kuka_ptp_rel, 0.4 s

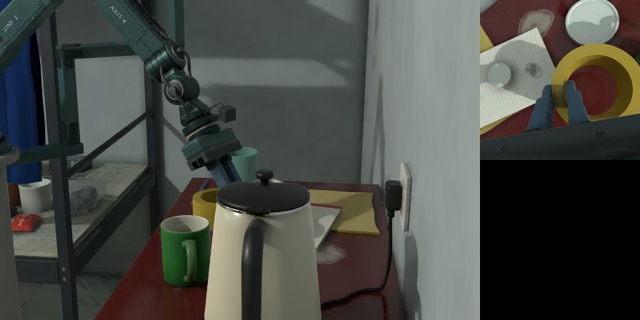R joints -36 43 101 9 4 -167, 507 316 891, 52 18 -84, 33 -94 1, 17. Camera 1457 -389 1292, -77 58 -27, 60 80 0

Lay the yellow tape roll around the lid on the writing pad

PTP_REL {A1 -6.42, A2 6.01, A3 -13.41, A4 0.83, A5 7.71, A6 -0.25}
GRIP(0.0)
